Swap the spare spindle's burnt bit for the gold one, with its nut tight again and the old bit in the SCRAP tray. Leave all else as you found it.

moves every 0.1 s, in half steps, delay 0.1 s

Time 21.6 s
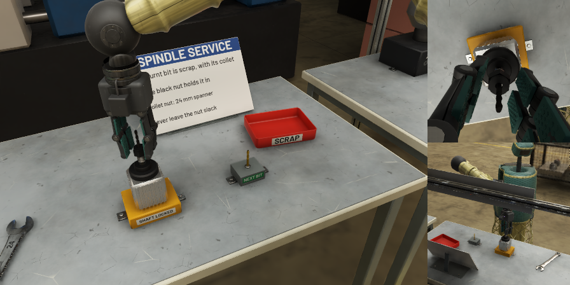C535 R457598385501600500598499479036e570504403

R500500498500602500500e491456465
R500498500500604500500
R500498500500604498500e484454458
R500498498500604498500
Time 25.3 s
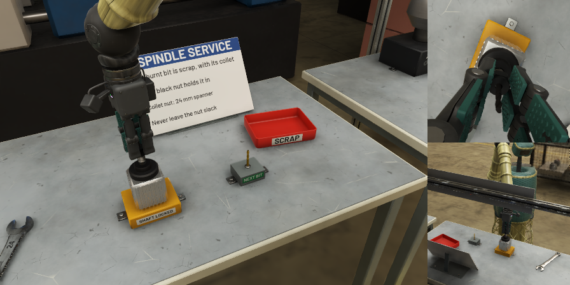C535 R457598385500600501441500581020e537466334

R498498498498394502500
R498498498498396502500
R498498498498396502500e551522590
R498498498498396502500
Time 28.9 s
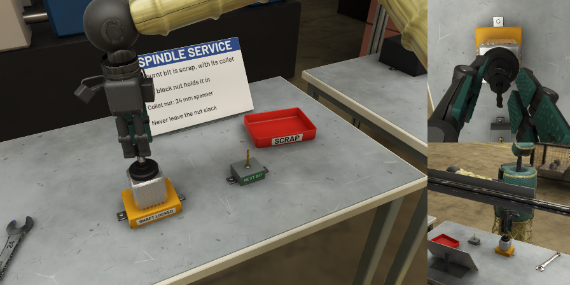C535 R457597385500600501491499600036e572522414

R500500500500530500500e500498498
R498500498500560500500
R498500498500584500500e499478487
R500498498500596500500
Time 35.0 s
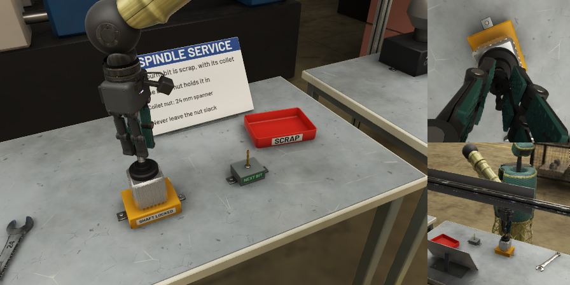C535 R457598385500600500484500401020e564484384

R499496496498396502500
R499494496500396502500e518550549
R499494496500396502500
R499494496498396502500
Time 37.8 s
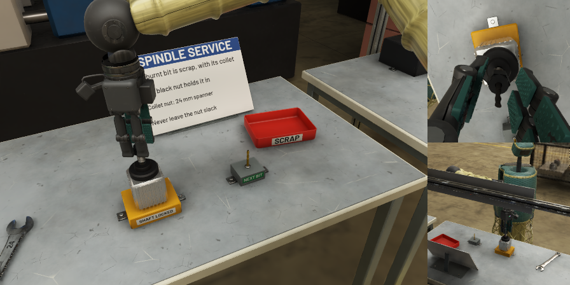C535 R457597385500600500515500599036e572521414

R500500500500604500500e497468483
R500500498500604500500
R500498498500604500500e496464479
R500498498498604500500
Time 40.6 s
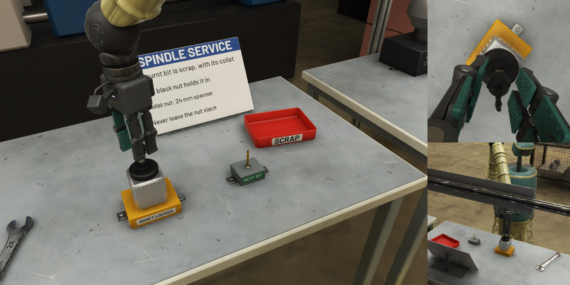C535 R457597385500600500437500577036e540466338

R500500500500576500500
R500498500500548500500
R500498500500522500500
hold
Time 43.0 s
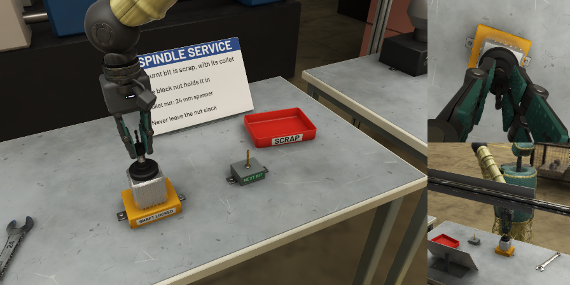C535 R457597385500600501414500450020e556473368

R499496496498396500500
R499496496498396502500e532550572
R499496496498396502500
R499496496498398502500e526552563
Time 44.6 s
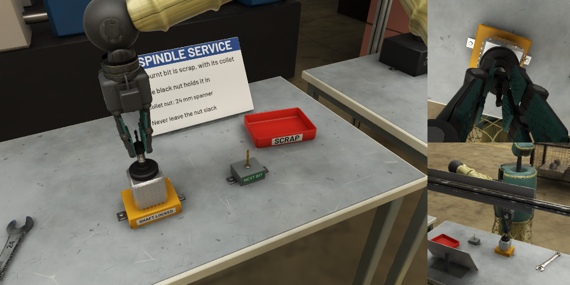C535 R457597385501600500587499549020e571512409

R500500500500396502500e504536521
R500498500500398502500
R500498500502400500500e503532517
R500500498502418500500
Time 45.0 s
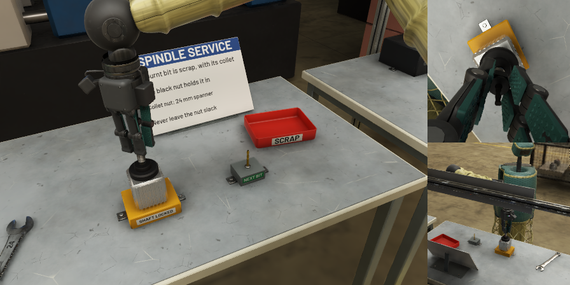C535 R457597385500600500528500596020e572519413

R498500500500442500500
R500498500500468500500
hold
hold
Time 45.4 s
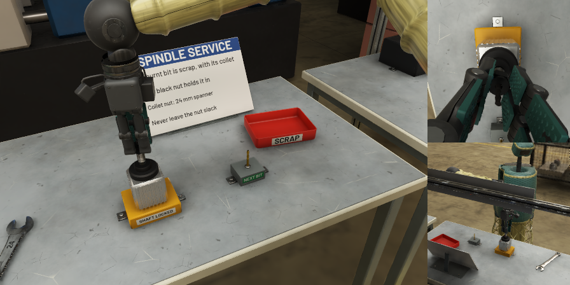C535 R457597385500600501491500600020e572523415

hold
R498486498
R500470498
R500450498e505488495
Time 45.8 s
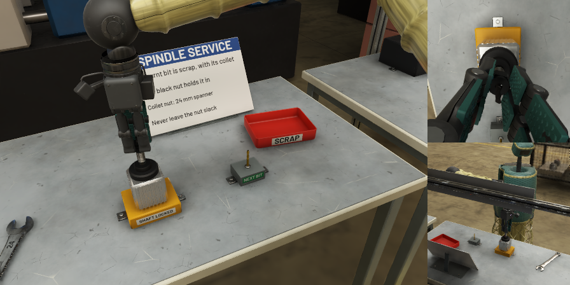C535 R457595385500600500491500600020e573523415

R500438498
R511438494
R526446485500502500500
R556468469500508500500
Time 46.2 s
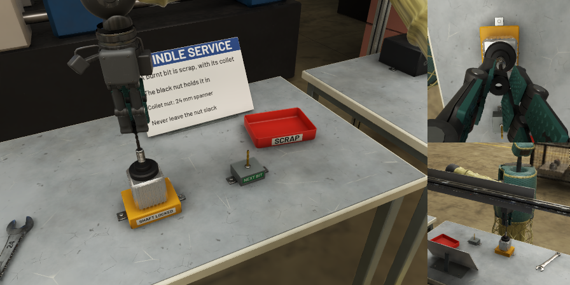C535 R459582384500600501492499600020e575519413

R581490454500510498500e565492503
R593510448498512498500e572502507
R593524448498514500500e570506506
R579550453498514498500e556512507
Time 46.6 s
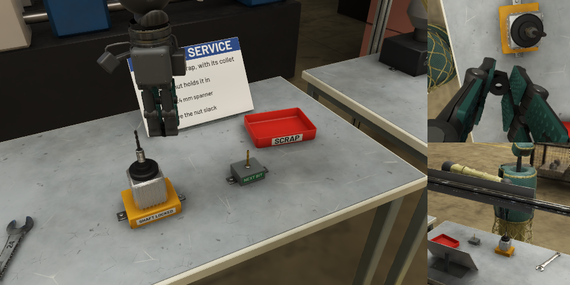C535 R476581375500600501500499600020e588516413

R565574460498516498500e539522510
R542596476498516498500e517532516
R521604488500514500500e498536518
R509610494500512500500e486538518
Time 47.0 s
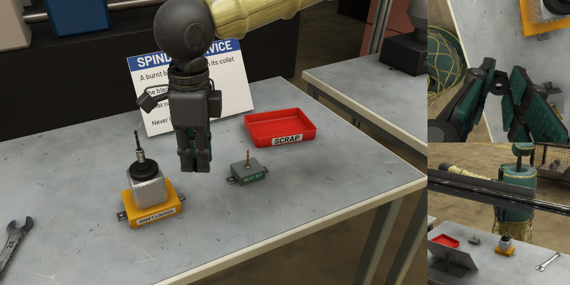C535 R488598368500600501511499599020e596521415

R503610496500512500500e478538518
R500608500500510500500e474540517
R500604500500510500500e474542517
R500586498500510502500e479534512
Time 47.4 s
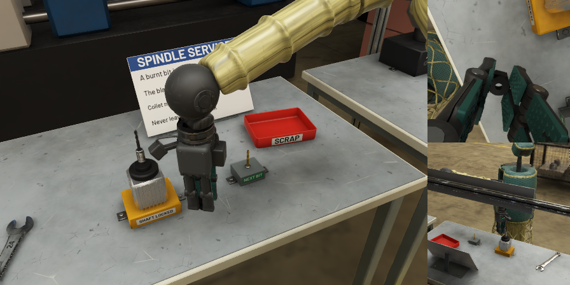C535 R489622368501600501520499598020e592529419

R498564498500508502500e484524509
R500540498
R500524500
R500518500
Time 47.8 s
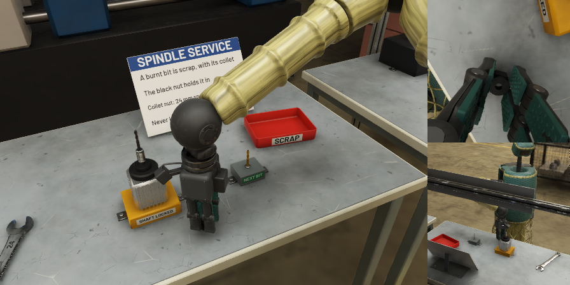C535 R489635367500600500524500597020e588535421

R500516500
R498510500
hold
hold
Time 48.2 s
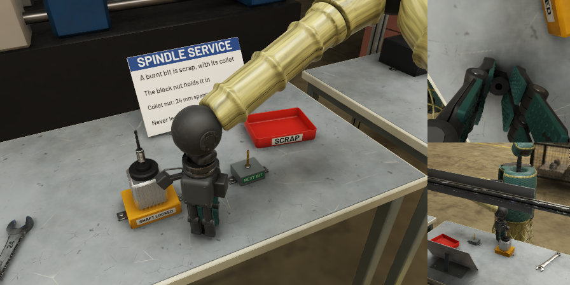C535 R489638368500600500524500597020e586536422

R500504500
R500506500
hold
hold
R500502500
R500500500500500500519
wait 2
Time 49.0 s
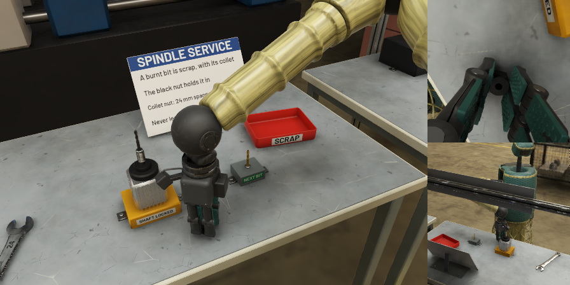C535 R489638368500600500524500597025e586536421

hold
hold
hold
R500478500
R500456500e515486495
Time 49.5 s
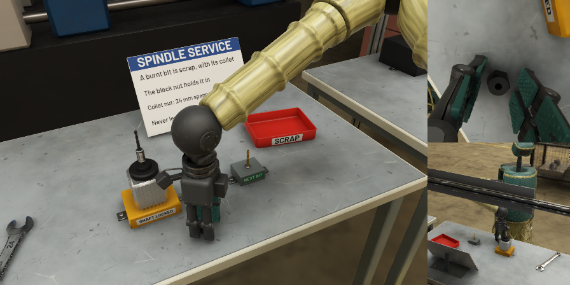C535 R489638368500600500524500597039e586536421

R500432498e522476492
R500416498e525468489
R498404500e526460485
R498402500500500498487e525462487
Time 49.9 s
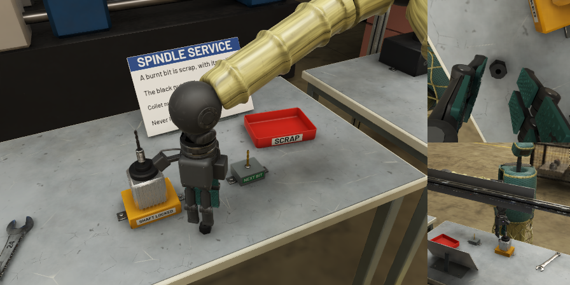C535 R489624368500600500524500597039e591531420

R498402500497502493500
R498406500494506489500
R496406501493510484500
R493406505492512480500e479464481
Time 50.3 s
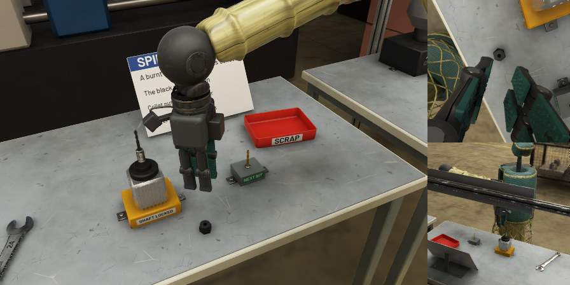C535 R489603368504600498526501597026e594522416

R479412512491512476500e461468484
R463422523489512473500e441470482
R443438531489514473500e418476481
R427458538489514473500e404488482
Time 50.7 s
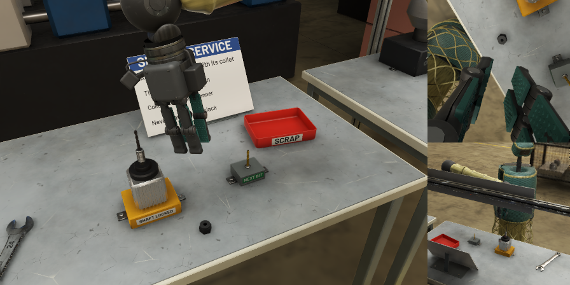C535 R484583371519598490535502594026e587514412

R415480544489512473500e391500484
R411498547490512478500e389510483
R410508549492512480500e391518484
R417516546494510478500e391528482
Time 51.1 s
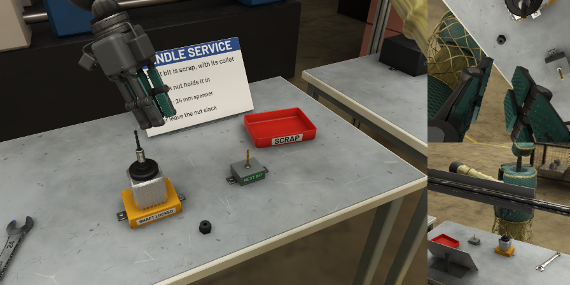C535 R467577380536591480544503590026e566514408

R433538535494510478500
R454562525494510480500
R477564514495508487500
R495554505
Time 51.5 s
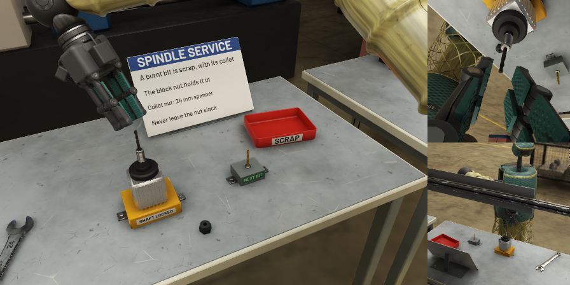C535 R453584387547583471552500586026e546521405

R500542500
R500534498
R498522500
hold
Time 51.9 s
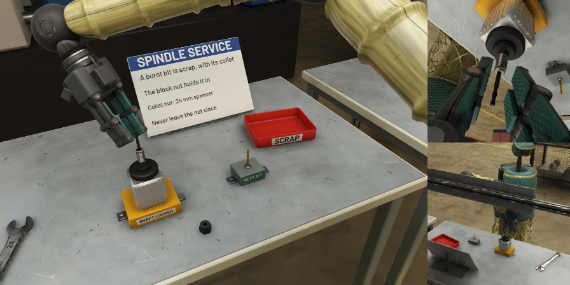C535 R452593388549582470553500585026e543525406

hold
hold
R498500500500500500492
R498502502500500500474
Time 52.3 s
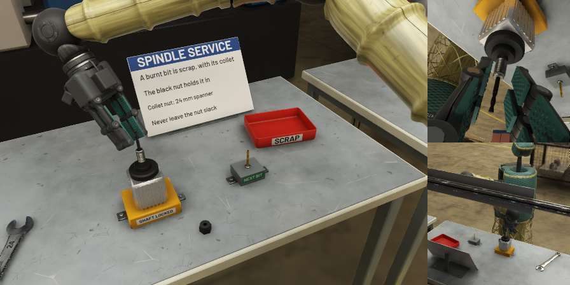C535 R452595388549582470553500585026e543526407

hold
hold
hold
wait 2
R500486498
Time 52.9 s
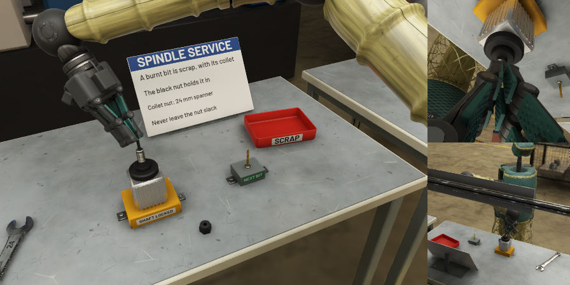C535 R452595388549582470553500585004e542526407

R500472498
R502456500504502501500
R507450506507506504500e521474496
R528456522516510510500e552468507
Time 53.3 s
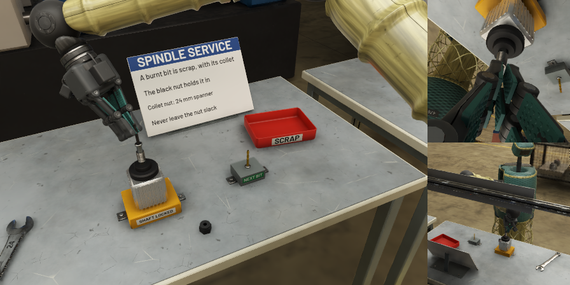C535 R452590389548582470553499585004e543523406

R552472544524514513500
R569484559528518514500
R574490564528518514500
R574492564528518514500e611480515
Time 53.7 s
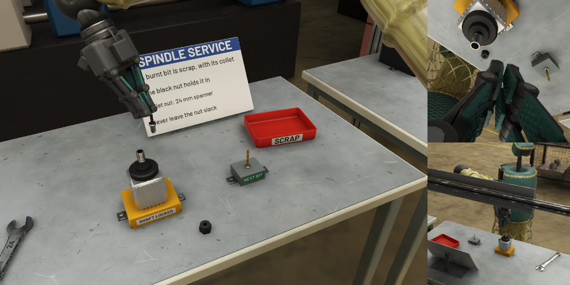C535 R462583397538590480562491578004e559516408

R575492563530516514500e610486513
R577494563530516514500
R575492563527518516500
R575494561527518516500
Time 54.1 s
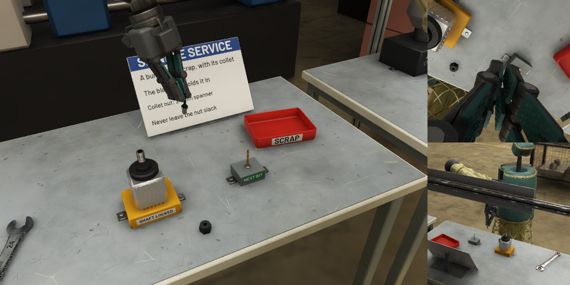C535 R479582411526596496573483566004e583512410

R577494561530518514500e604506499
R576500559530518514500e600514500
R572506558530518514500e596518500
R568512555528516514500e588522498
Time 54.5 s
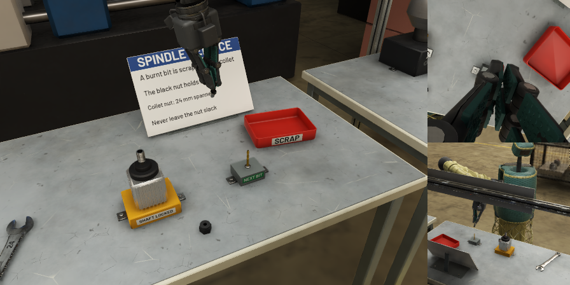C535 R496581425515598514584480551004e607513411

R567520551528516514500e584530497
R566528548530518514500e580536498
R564534546530518514500e578542498
R558542545528518514500e569548500
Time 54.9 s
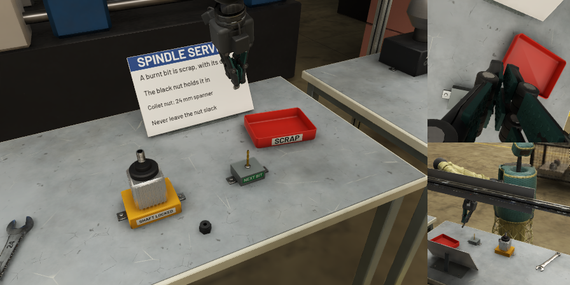C535 R511585436507594533591481536004e626519410

R557548542528518514500e563554501
R555556538530518514500e559556500
R552560535530518514500e555560501
R550566535530518514500e549564502
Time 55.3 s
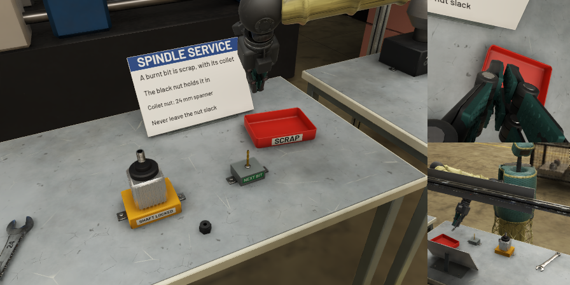C535 R523596446502585552597486519004e641531410

R548572534528518514500e545564501
R548574533528518514500e536564501
R545568528526516514500e531560500
R534552521520512510500
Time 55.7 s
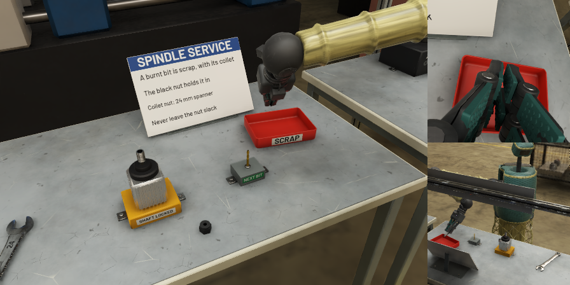C535 R535613454502571570600496502004e653548410

R523536515515508507500
R511516506
R502504500502502500500
hold
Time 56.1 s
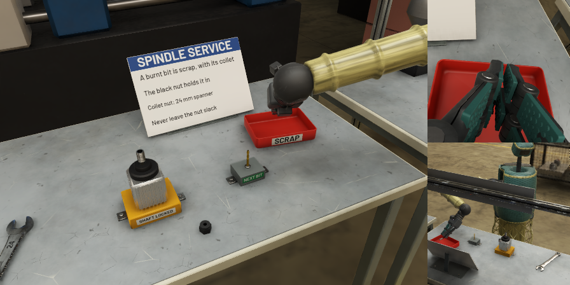C535 R540620457502565576600500497004e655552410

hold
R506512499
R512526500
R510538500
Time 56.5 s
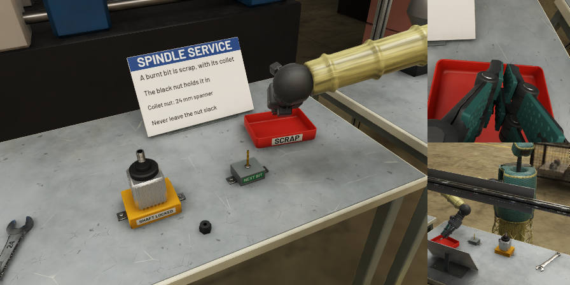C535 R540621457503565576600500497004e655552410

R506544499
R502540498
R502532498
R500524498
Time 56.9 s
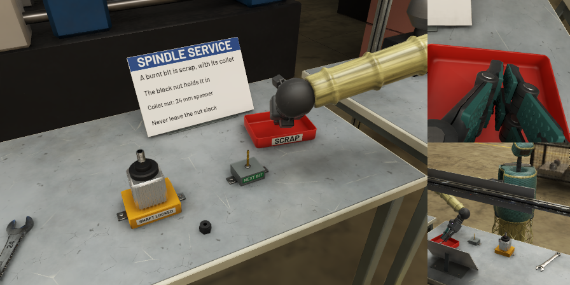C535 R542630458503565576600500497004e654554411

R498516498e497508504
R498508498
R500502500500500500514
hold
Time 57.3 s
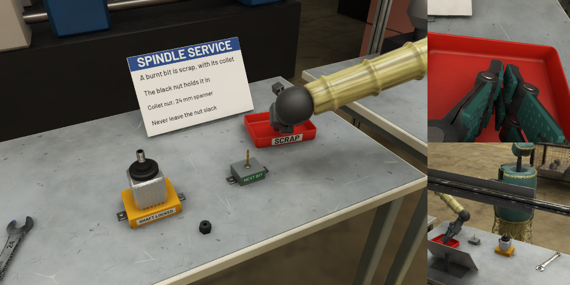C535 R542634457503565576600500497004e654555412

hold
hold
hold
hold
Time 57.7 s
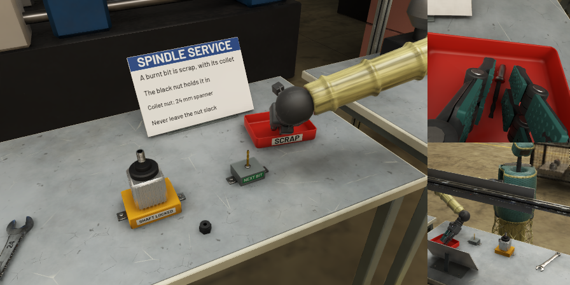C535 R542634458502565576600500497020e654555412

R498480498495494497500
R499462496485486493500
R497450493479482492500
R494448489477480491500
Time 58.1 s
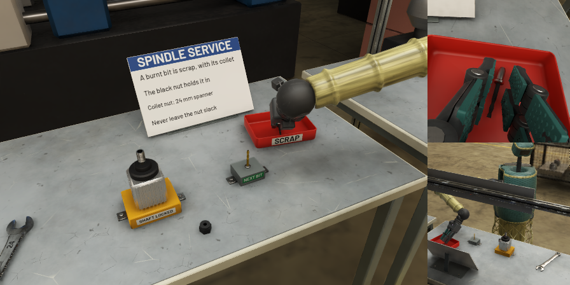C535 R542630457501569573600497502020e657556410

R488448479475478491500
R484452470473476490500
R479456463473476490500
R476462458473478490510
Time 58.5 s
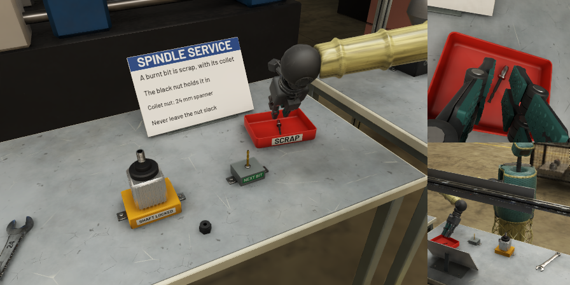C535 R540619453495581558598493519020e661555407

R474468456475478491500
R475476454475478491500e479468504
R473482452474478488500e472470508
R472486449474478488500e467466510
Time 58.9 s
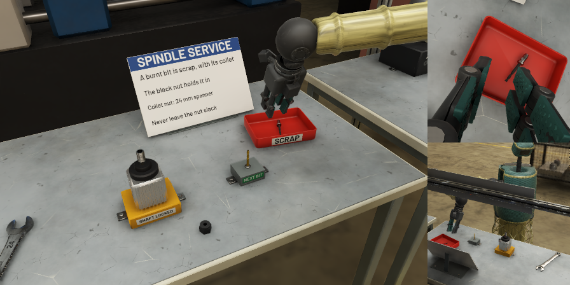C535 R535612444492591541593491537030e658548407

R470494447473476490500
R469498444473476490500
R469500443473478490500
R469500444473478490500
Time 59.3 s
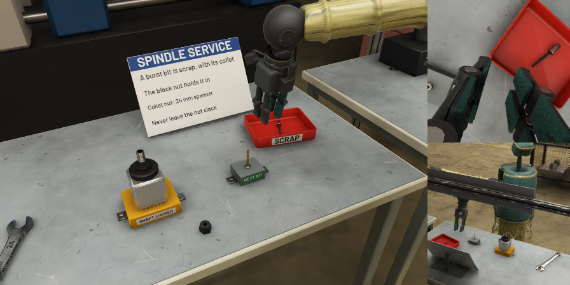C535 R528610431495598519583494556030e648538410

R471502445475480491500
R471502443477482491500e453476511
R466502438487488493500e453478511
R462500435
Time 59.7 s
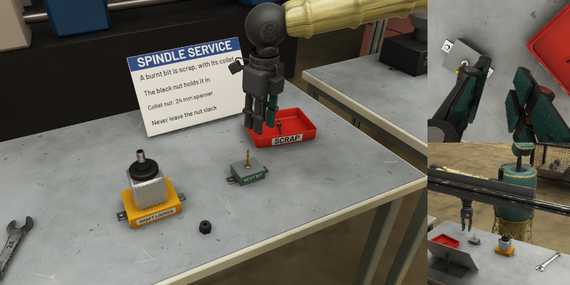C535 R522610420499600502574499567030e641534411

R469500444498500500500
R479500461
R490500481
hold
